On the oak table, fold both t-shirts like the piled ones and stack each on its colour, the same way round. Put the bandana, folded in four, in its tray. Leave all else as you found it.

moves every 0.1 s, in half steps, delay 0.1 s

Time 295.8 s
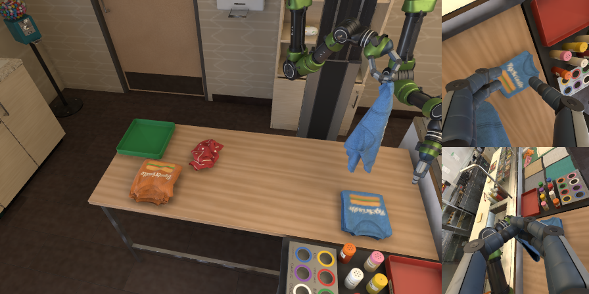C547 R632649460519550415414551511000t500498640i512501643m488508645e578696557 L666727413494597475433477430041t500529646i512472647m488471647e681696524

hold
hold
hold
hold
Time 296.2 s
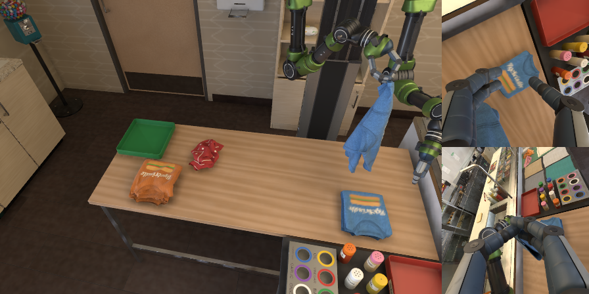C547 R632649460519550415414551511000t500498640i512501643m488508645e578696557 L666727413494597475433477430041t500529646i512472647m488471647e681696524

hold
hold
B500498500
B499491500
B499481500
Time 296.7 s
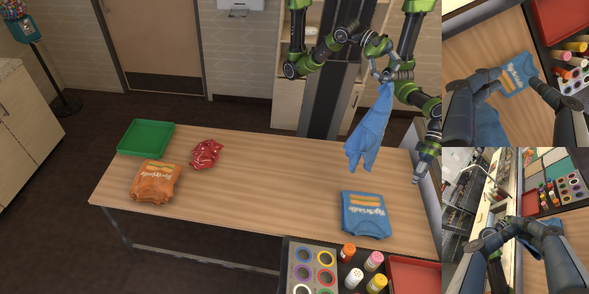C547 R632649460519550415414550511000t500498640i512501643m488508645e577696558 L666727413493597475433477430041t500529646i512472647m488471647e679696524

B498469500
B497458500
B496449500
B496442500
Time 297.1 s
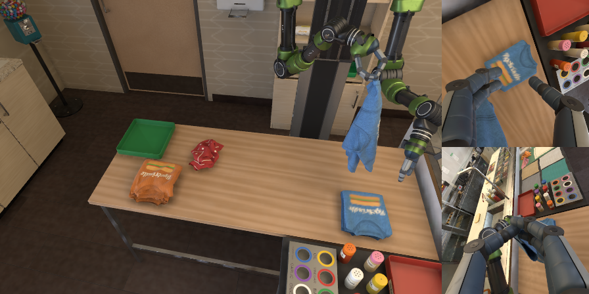C547 R618649464519550415414550511000t500498640i512501643m488508645e566696561 L652727417493597475433477430041t500529646i512472647m488471647e669696528

B495438500
B495435500
B495435500
B496437500
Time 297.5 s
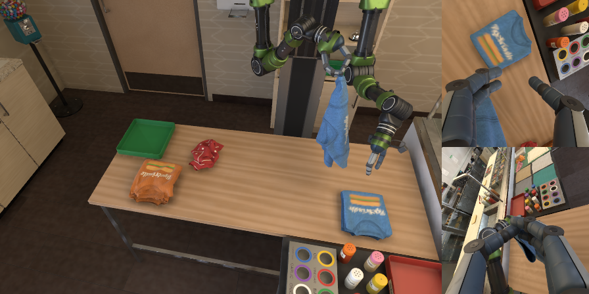C547 R588649474519550415414551511000t500498640i512501643m488508645e535696571 L623727427494597475433477430041t500529646i512472647m488471647e637696538

B496441500
B496446500
B496454500
B497464500
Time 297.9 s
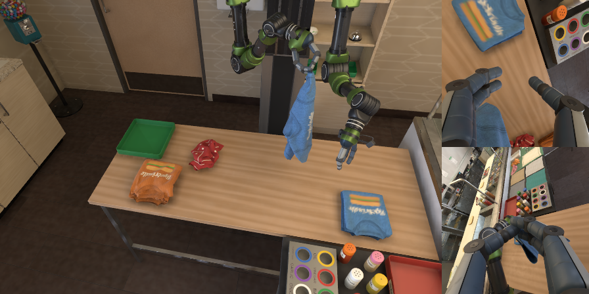C547 R567649480519550415415551510000t500498640i512501643m488508645e517696577 L602726434494597475433478430041t500529646i512472647m488471647e619696544

B498475500
B499487500
hold
hold
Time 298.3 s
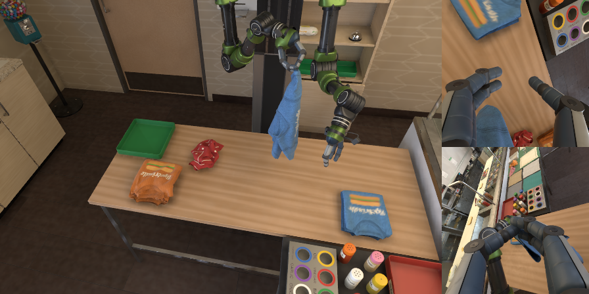C547 R558649484519549415415551510000t500498640i512501643m488508645e506696580 L593726437494597475432478430041t500529646i512472647m488471647e608695547

hold
hold
hold
hold
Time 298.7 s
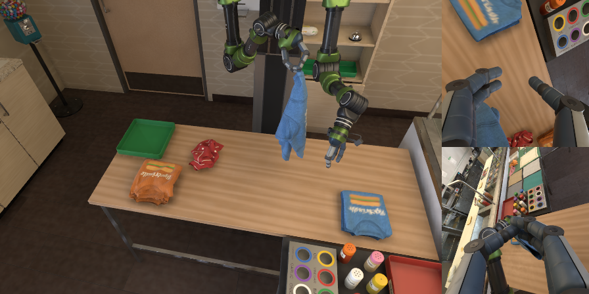C547 R561649483519550415414550511000t500498640i512501643m488508645e506696580 L595727436493597475433477430041t500529646i512472647m488471647e609696547

hold
hold
hold
hold
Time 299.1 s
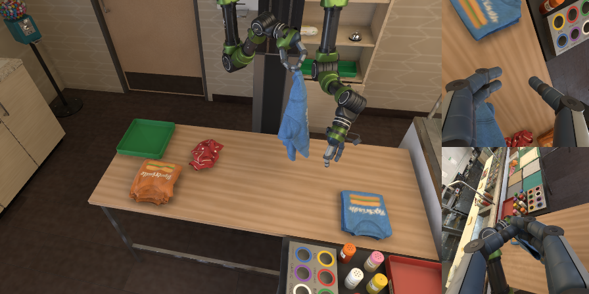C547 R560649483519550415414551511000t500498640i512501643m488508645e506696581 L594727436494597475433477430041t500529646i512472647m488471647e608696547

hold
hold
R494496503502494500500 L503504508503500506500
R490496503504488502500 L509512513507500511500t500501500i500499500m500499500
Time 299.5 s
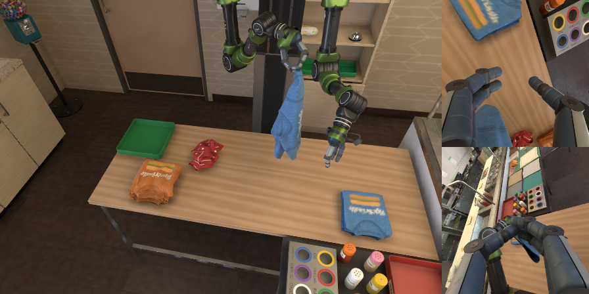C547 R560649483519550415414551510000t500498640i512501643m488508645e506696581 L594727436494597475433477430041t500529646i512472647m488471647e609696547

R488494501506482503500 L516520519510498517500
R488494501506480503500 L518522519512498519500t500502500i500498500m500498500
R488494499506478503500 L520524520512498521500
R488494501506478503500 L520522520512498521500i500498500
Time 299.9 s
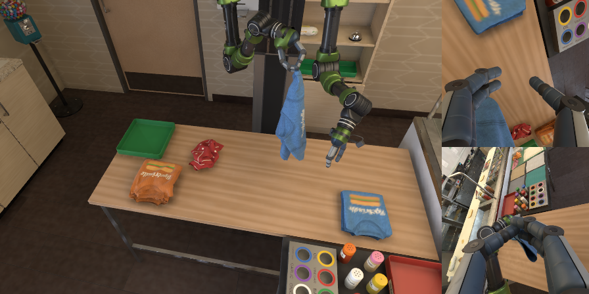C547 R558649483526553419413549504000t500498640i512501643m488508645e507696578 L596730439485597480435475428043t500531646i512471647m488470647e609696548

R486494501506478501500 L518522521512498521500t500501500i500499500
R486492501504478502500 L518522521512498519500t500501500i500499500m500499500
R486494501504478502500 L518522521512498519500t500501500i500499500
R486492501504478502500 L518522521512500519500t500502500i500498500m500498500
